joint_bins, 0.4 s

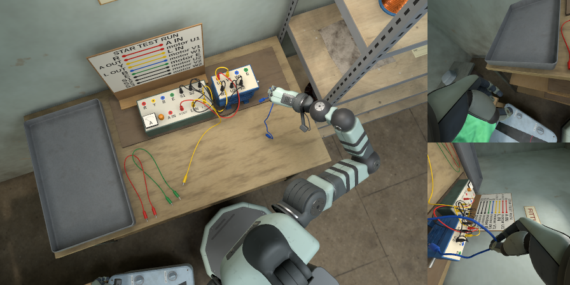R joints 139 123 85 133 69 1 -124, 375 -446 1156, 57 -32 -76, 74 60 31, 0, tips 12 35 105, 14 42 105, 5 37 53, -9 36 47. L joints 169 47 -35 125 9 0 -24, 358 416 993, -13 -32 -94, -87 -42 27, 17, tips 13 -19 104, 13 -60 105, 5 -37 62, -8 -34 56. Torso joints 814. Base. Camera 220 25 2268, 16 -17 -97, -74 -68 0

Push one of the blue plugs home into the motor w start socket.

128 128 128 128 128 128 128 0 128 128 128 128 128 128 128 128 128 128 128 128 128 128 128 128 128 128 128 55 128 128 128 128 128 128 128 128 128 128 128 128 128 128 128 128
